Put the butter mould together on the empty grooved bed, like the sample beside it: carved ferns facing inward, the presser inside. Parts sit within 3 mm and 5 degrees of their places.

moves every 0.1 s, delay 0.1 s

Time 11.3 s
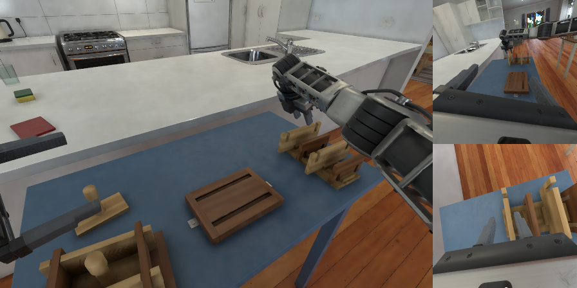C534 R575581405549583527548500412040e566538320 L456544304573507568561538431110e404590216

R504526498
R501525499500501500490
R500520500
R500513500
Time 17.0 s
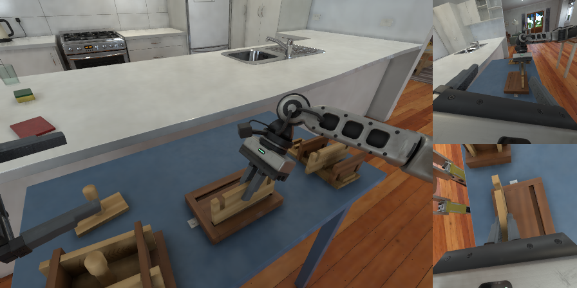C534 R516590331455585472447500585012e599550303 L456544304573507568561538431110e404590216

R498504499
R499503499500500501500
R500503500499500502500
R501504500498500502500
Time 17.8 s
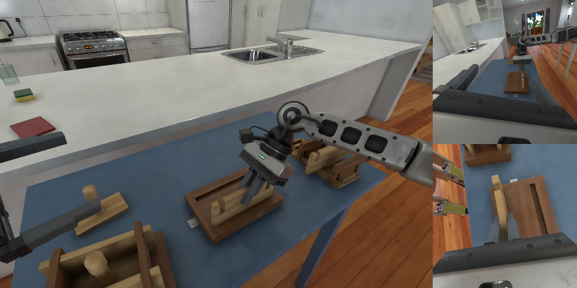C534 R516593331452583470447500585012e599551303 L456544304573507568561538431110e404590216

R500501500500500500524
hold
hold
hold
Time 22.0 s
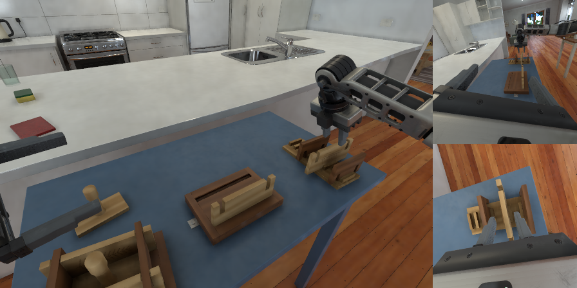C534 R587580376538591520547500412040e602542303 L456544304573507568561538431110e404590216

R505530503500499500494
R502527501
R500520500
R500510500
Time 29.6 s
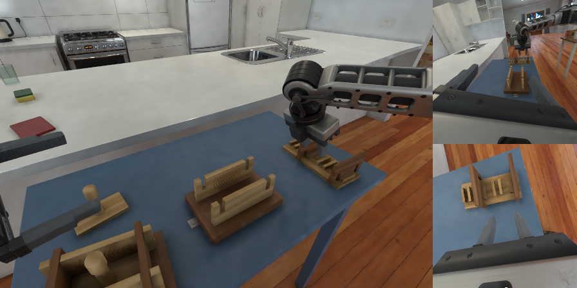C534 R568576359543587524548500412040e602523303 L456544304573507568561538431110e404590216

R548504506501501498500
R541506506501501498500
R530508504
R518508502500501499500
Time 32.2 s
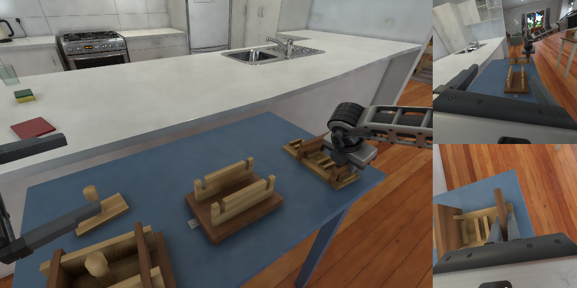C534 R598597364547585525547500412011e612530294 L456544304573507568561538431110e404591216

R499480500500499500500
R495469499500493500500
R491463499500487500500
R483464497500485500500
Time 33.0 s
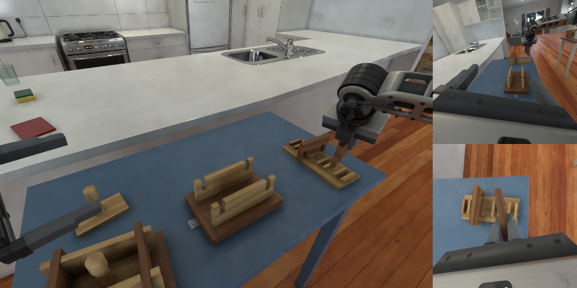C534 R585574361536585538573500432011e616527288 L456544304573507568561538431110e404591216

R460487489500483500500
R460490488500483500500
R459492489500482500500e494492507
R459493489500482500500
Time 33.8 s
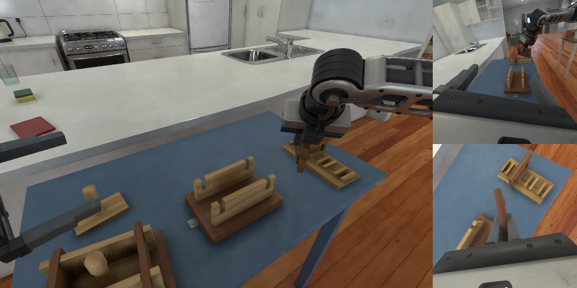C534 R549566351512585552598499479011e610522295 L456544304573507568561538431110e404590216

R458498487500482500500e485492514
R458498487500483500500e483491515
R458499487500483500500e483493515
R458500486500482500500e481494515
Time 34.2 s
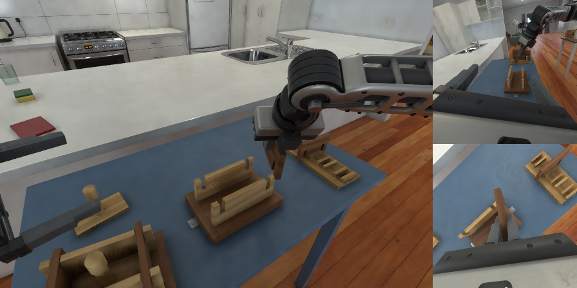C534 R530565345498585553600499505011e604519301 L456544304573507568561538431110e404591216

R458500486500482500500e480495515
R458501486500482501500e478495514
R459503487500483501500
R461505487500484500500
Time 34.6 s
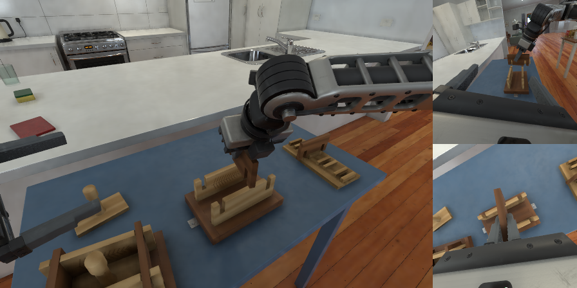C534 R512566339483585550595499532011e594517308 L456544304573507568561538431110e404590216

R465506488500485500500
R475509492500488500500
R486510496500492501500
R495507498
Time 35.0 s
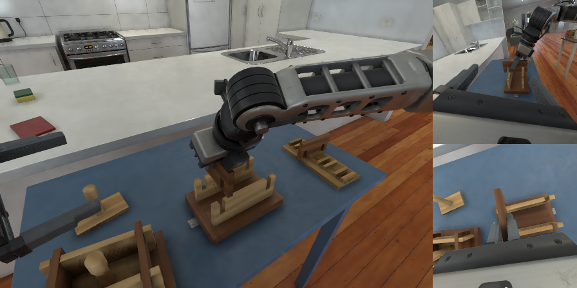C534 R499569335474585546586499551011e585517314 L456544304573507568561538431110e404590216

R499504499500499500500
hold
hold
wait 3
R500504501
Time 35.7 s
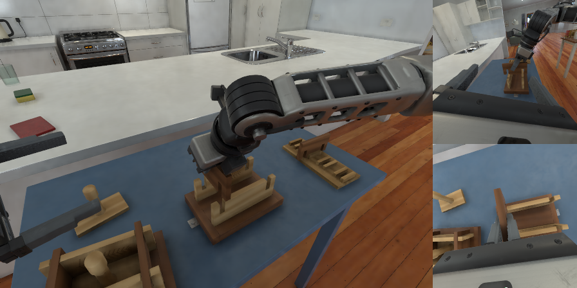C534 R498571335473585545585499552011e585518314 L456544304573507568561538431110e404590216

R499509501500501501500
R499512500
R499514500
R500514500
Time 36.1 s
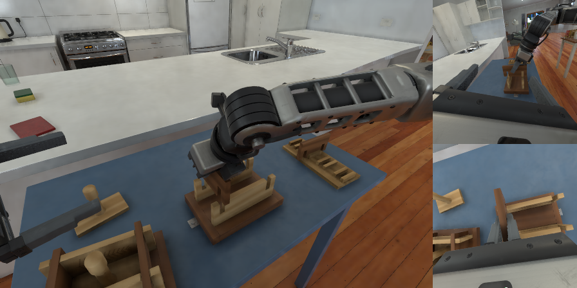C534 R497575335472585546586500552011e584520314 L456544304573507568561538431110e404590216

R500515500
R500514500e499502501
R500513500e498503501
R500512500
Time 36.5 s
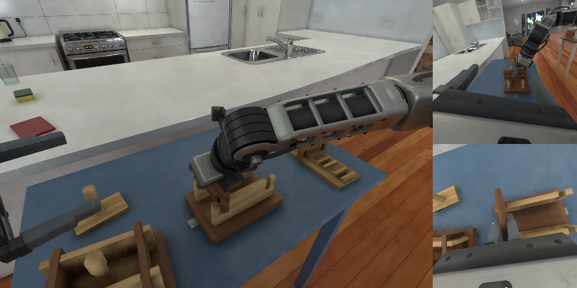C534 R497581335472584546586500552011e584523315 L456544304573507568561538431110e404590216

R500512500
R500510500
R500510499
R500510499
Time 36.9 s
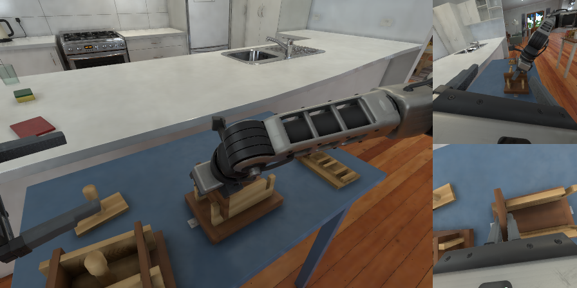C534 R497586335472585546586500552011e583525316 L456544304573507568561538431110e404590216

R500510500
R500510500
R500510500
R500509500
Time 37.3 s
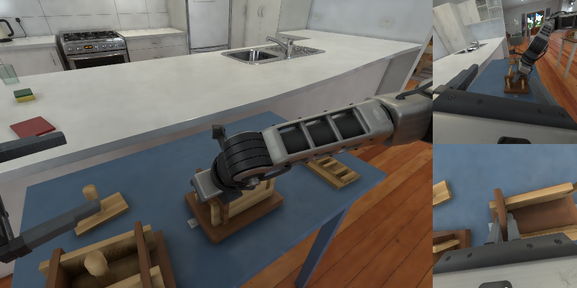C534 R497591335472585546586500552011e583528316 L456544304573507568561538431110e404590216

R500508500
hold
hold
R500500500
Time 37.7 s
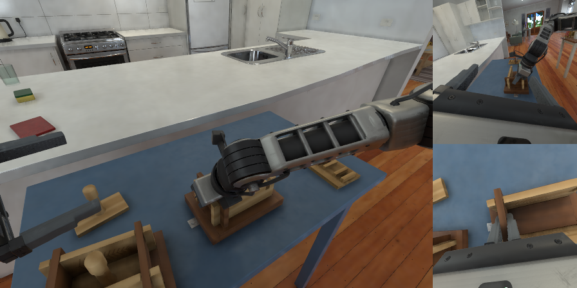C534 R497593335472585546586500552011e582530316 L456544304573507568561538431110e404590216

hold
R500500500500500500525
hold
hold
hold
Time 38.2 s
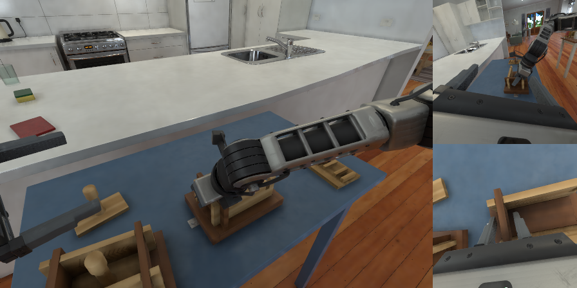C534 R497593335472585546586500552036e582530316 L456544304573507568561538431110e404590216

R500499500
R500490500
R501480500e503486498
R503470502500503500500e502481498 Le499499499
R508466506500507500500
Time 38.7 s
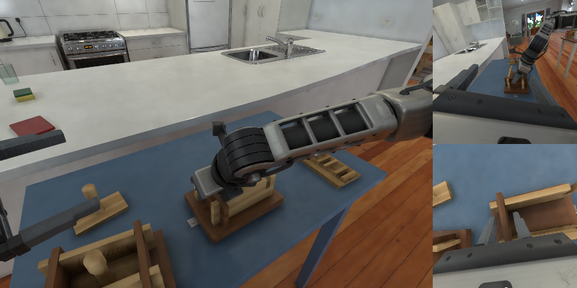C534 R497588335472584546586500552036e583526316 L456543304573507568561538431110e404590217

R521472515500515500500
R536483525500522500500
R543490531500525500500
R546495532500525500500e519498489
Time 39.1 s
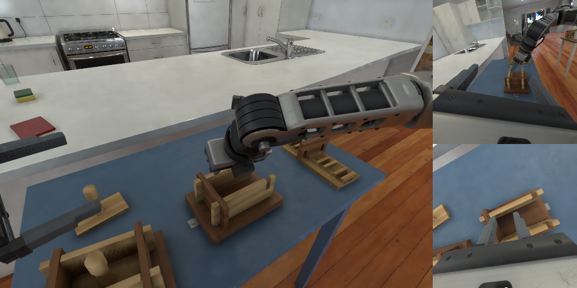C534 R509577343485584551596500528036e588522313 L456544304573507568561538431110e404590216

R547498531501525500500e515498490
R547500531501525499504
R546500531501526499500
R546500531501526500500
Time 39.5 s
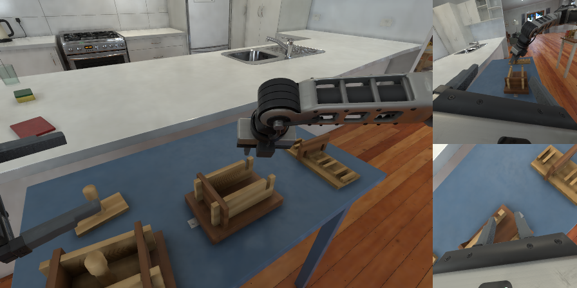C534 R530576357506584554599500489040e595522309 L456544304573507568561538431110e404590216

R546501530501525500500
R547501529500525499500
R547501529500525499500e497499502
R545502529501525499500e497498502
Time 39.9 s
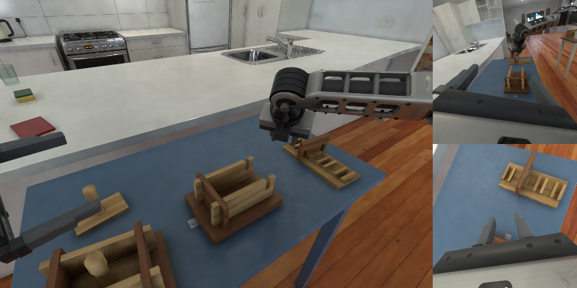C534 R550576370526584548588500452040e598524307 L456544304573507568561538431110e404590216

R545502529501525499500e493501505
R544503528501525500500e490502507
R540504525501523500500
R534505522501519499500
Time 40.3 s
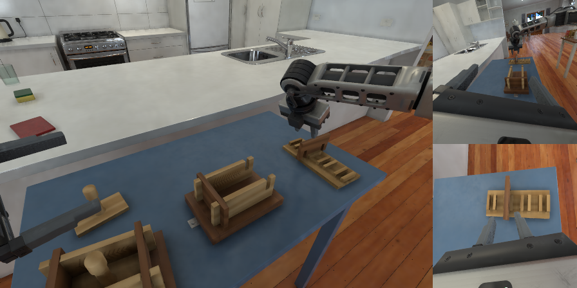C534 R570577383542583535563500423040e595524309 L456543304573507568561538431110e404590216

R524506516500514499500
R514507510500509499500
R506505504501504500500
R501503501501501500500
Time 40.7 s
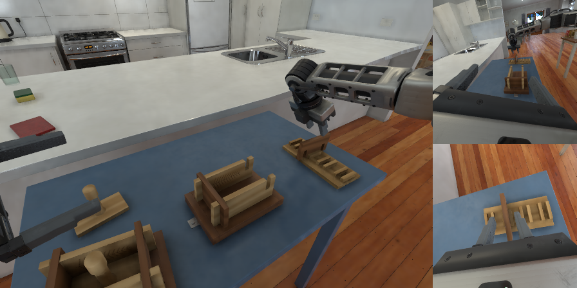C534 R580580388549583526547499412040e589525312 L456543304573507568561538431110e404590216

hold
hold
hold
hold
R504504502
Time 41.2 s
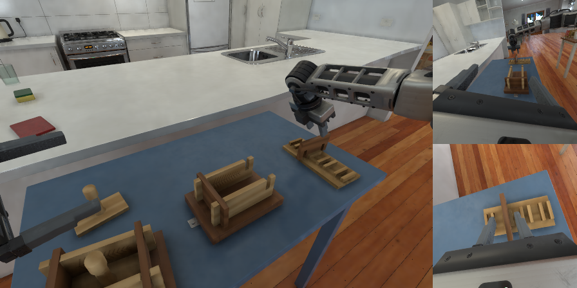C534 R580581389549583526547500412040e589526313 L456543304573507568561538431110e404590216

R508510505
R510517505
R508522504500500500495
R504523502
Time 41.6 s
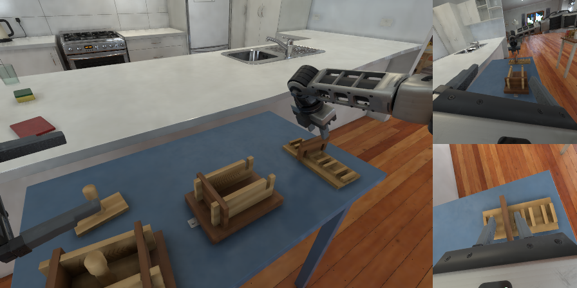C534 R583585390549583526547500412040e589528313 L456543304573507568561538431110e404590216

R501523501500500500490
R500519500
R500513500
R500507500
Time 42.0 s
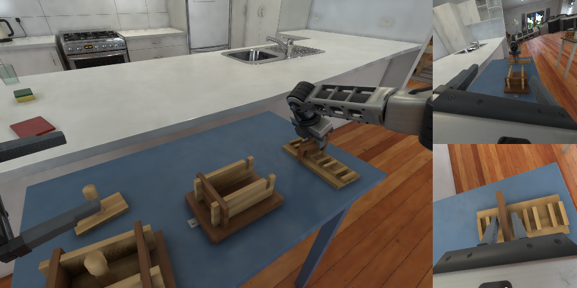C534 R584594391549583526547500412028e588532313 L456543304573507568561538431110e404590216

hold
hold
R500500500500500500472
hold
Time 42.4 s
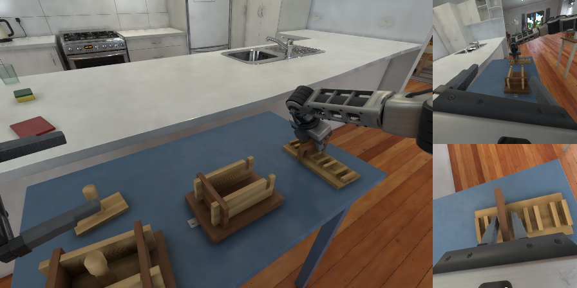C534 R584596391549583526547500412028e587533314 L456543304573507568561538431110e404590216

hold
hold
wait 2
R500489500
R499478500500498500500
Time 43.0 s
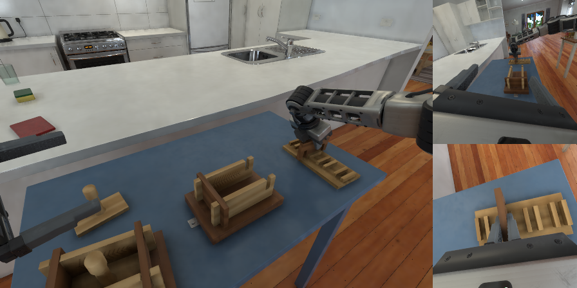C534 R584596391549583526547500412011e587533314 L456543304573507568561538431110e404590216

R496465499500489500500
R491458497500479500500
R484458492500474500500
R476464486500473500500e524486482
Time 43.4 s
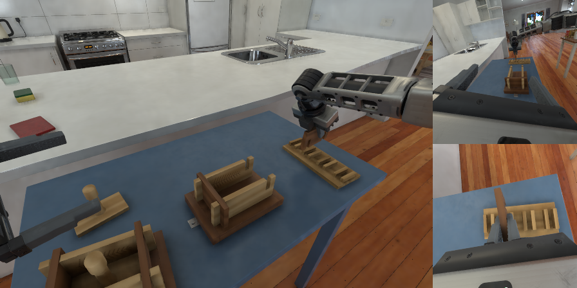C534 R582582390544583534561500421011e594527310 L456543304573507568561538431110e404590216

R467470480500471500500e521487482
R460476474500469500500
R456483471499469500500
R454488470499469500500
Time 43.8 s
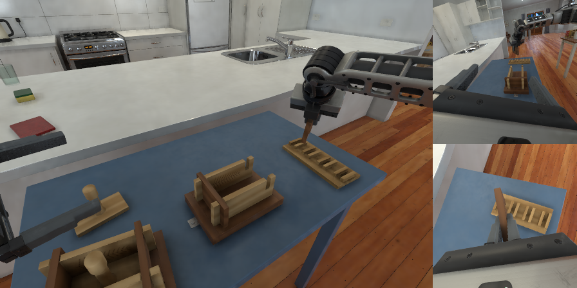C534 R568568382526582551589500455011e604522302 L456543304573507568561538431110e404590216

R453493469500469500500
R453497467499469501500
R452499467499468501500
R453501467499469500500e502497498
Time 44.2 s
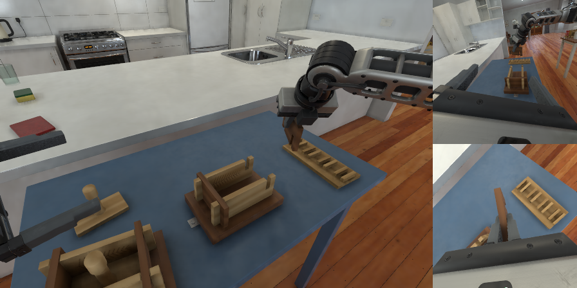C534 R548564368500583556600500500011e608522297 L456543304573507568561538431110e404590216

R457505469500472500500
R464508474500475501500
R476511482499482501500
R487512490499489500500
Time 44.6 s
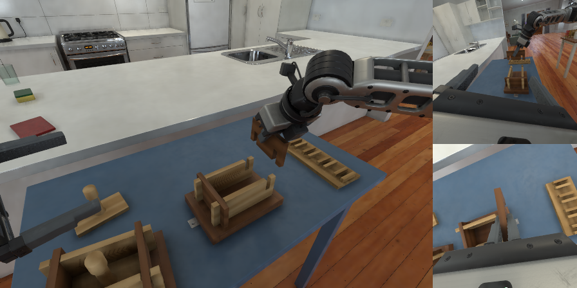C534 R529566355476583551591500542011e608522297 L456544304573507568561538431110e404590216

R495509496500494500500
R499504499
R500501500
hold
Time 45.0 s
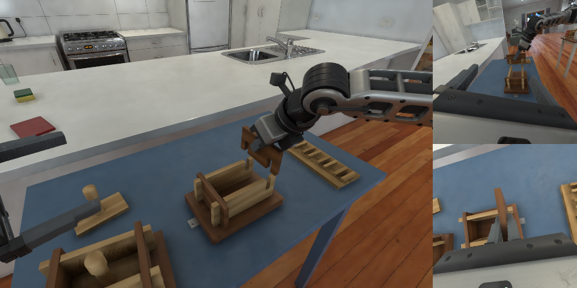C534 R526570352471583548585500552011e608524297 L456544304573507568561538431110e404590216

hold
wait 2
R500505501
R500510501
R500513501
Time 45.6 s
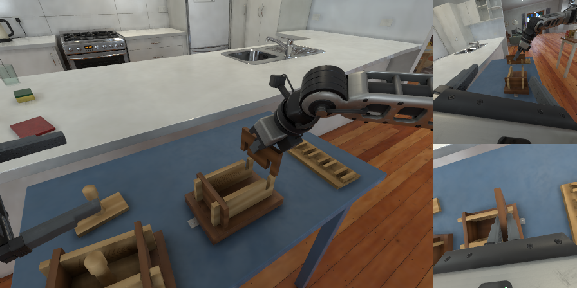C534 R526572352471583548585500552011e608524298 L456543304573507568561538431110e404590216

R500514500
R500515500500501500500
R500515499
R500514500
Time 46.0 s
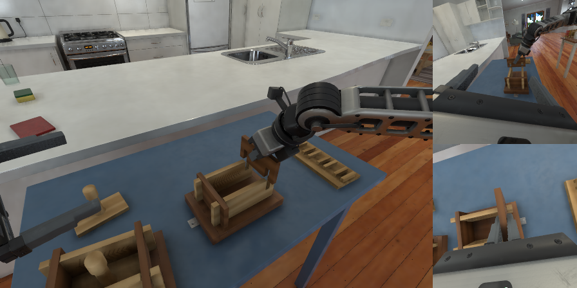C534 R526578352471583548586500551011e608526298 L456544304573507568561538431110e404590216

R500513500
R500512500
R500511500
R500511500
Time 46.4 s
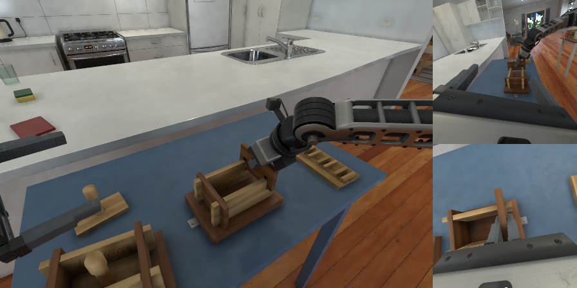C534 R526584352471583548586500551011e608528299 L456544304573507568561538431110e404590216

R500510500
R500510500
R500510500
R500510500e497500502
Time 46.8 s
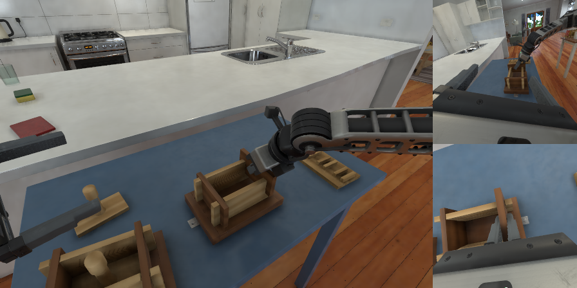C534 R526588352471583548586500551011e607529299 L456544304573507568561538431110e404590216

R500510500
R500509500
R500508500
R500504500
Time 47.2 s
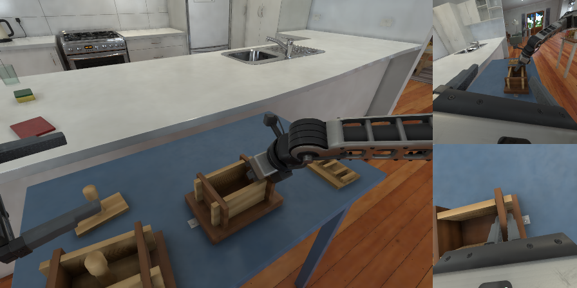C534 R526593352471583548586500551011e606530300 L456544304573507568561538431110e404590216

hold
hold
R500501500500500500525 L490501498496499502500
R500499500 L480502494491498504500
R500490500 L474503489487498506500
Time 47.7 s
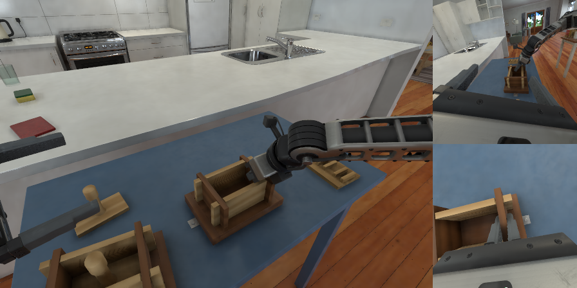C534 R525593352471583548586500551013e606530300 L454544303572510569561537430110e402589216

R500479500 L472504484485497507500
R497469499500499500500 L472504480485497508500
R491464498500497500500 L474504478485497508500
R475468495500496500500e486486512 L476504476484497507500
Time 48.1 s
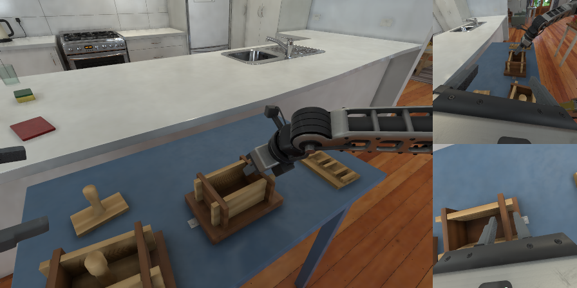C534 R525585352471583548586500552036e607528299 L442546297567531567561528426110e392579210

R460476492500495500500e474485522 L477504475484497507500
R451483490500494500500e466486526 L474504476484497507500
R448488489500493500505 L473504478484497508500
R447492489500493500500 L473504479484497508500
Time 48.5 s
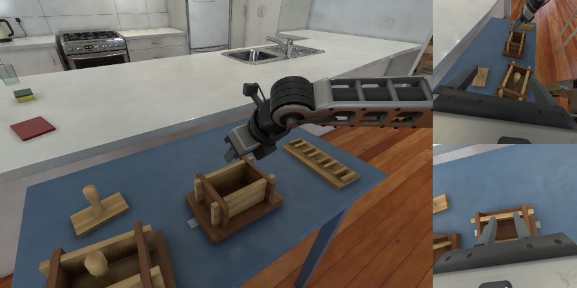C534 R510574349468583546581500558036e597522307 L431547286559554560562517424110e384568203

R446494488500493500500 L472504479485497507500
R446496488500493500500 L472503479485497507500
R446497488500493501504e452495515 L474503479485497507500
R447498488500494501500e452493511 L479502483487498506500
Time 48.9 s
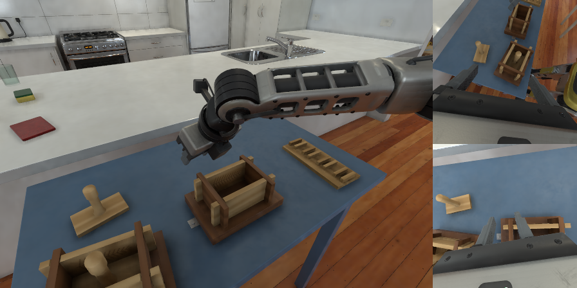C534 R486571344463583542575500566041e578520317 L419549277549572548565506424110e380558199

R446498489500494500503 L484502488491499504500
R446499489500493500500 L491501494496499503500
R446500488500493501504
R447500488500493501500
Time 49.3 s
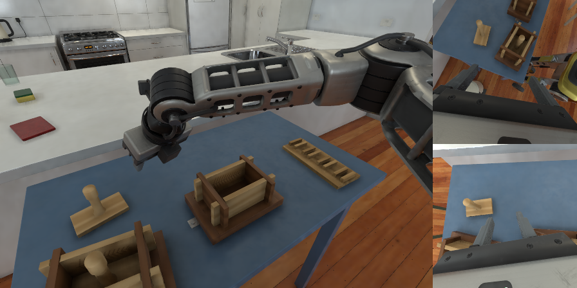C534 R462570339460583538568500573048e556518321 L412549271543582539566500425110e379553197

R448501488500493500500
R452504489500494500500
R458506491501495501500
R471508495501496501500
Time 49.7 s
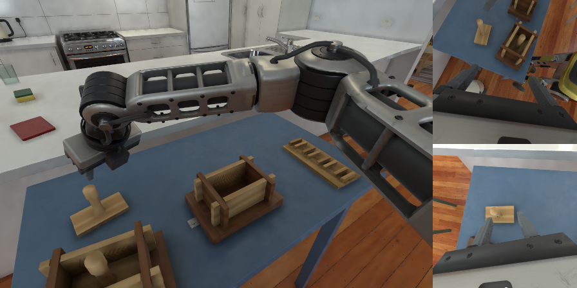C534 R439571334456584533560500580052e535520319 L412549271543582539566501425110e378553197

R484510497500497501505
R494508500
R499503501501500500497
R500501500
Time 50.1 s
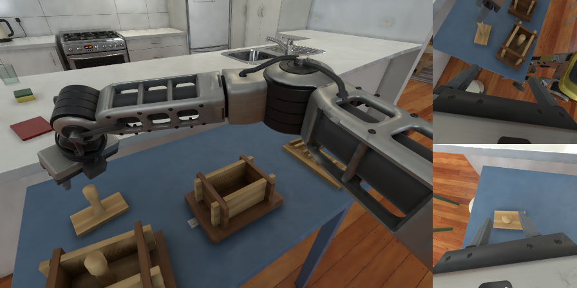C534 R430575332454583531557500582057e528523317 L412549271543582539566501425110e378553197

R500500499500500500500
R500500500
hold
hold
hold
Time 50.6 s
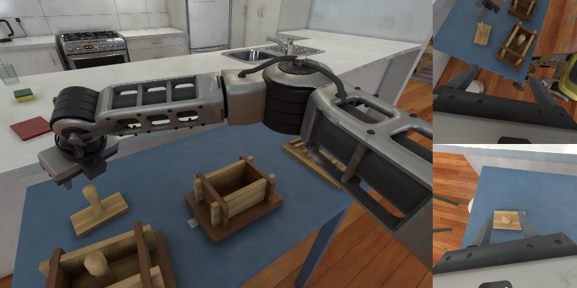C534 R430575332454583532557500582055e527523317 L412549271543582539566501425110e378553197

R496508503e496500498
R493517505500500500495e491506497
R494525504
R497529502500500500493
